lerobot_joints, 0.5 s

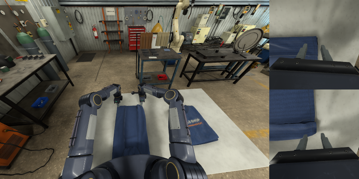R joints 8 75 30 52 -54 67 -60, 643 -137 863, 0 0 -100, 100 -4 0, 43. L joints -6 76 5 46 -28 64 101, 650 94 864, 0 0 -100, 98 -18 0, 44. Torso joints 589. Base. Camera 58 -9 1608, 73 -7 -68, -10 -99 0
{"right_j1.pos": 8.0, "right_j2.pos": 75.0, "right_j3.pos": 29.6, "right_j4.pos": 52.2, "right_j5.pos": -54.0, "right_j6.pos": 67.3, "right_j7.pos": -59.6, "right_grip.pos": 39, "left_j1.pos": -6.4, "left_j2.pos": 76.3, "left_j3.pos": 4.7, "left_j4.pos": 45.8, "left_j5.pos": -27.6, "left_j6.pos": 63.7, "left_j7.pos": 100.7, "left_grip.pos": 40, "t1.pos": 588.9, "forward.pos": 0.0, "left.pos": 0.0, "turn_left.pos": 0.0}

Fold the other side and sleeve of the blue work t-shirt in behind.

{"right_j1.pos": 8.0, "right_j2.pos": 75.0, "right_j3.pos": 29.6, "right_j4.pos": 52.2, "right_j5.pos": -54.0, "right_j6.pos": 67.3, "right_j7.pos": -59.6, "right_grip.pos": 39, "left_j1.pos": -6.5, "left_j2.pos": 76.1, "left_j3.pos": 3.1, "left_j4.pos": 46.1, "left_j5.pos": -26.2, "left_j6.pos": 62.8, "left_j7.pos": 107.9, "left_grip.pos": 40, "t1.pos": 588.9, "forward.pos": 0.0, "left.pos": 0.0, "turn_left.pos": 0.0}
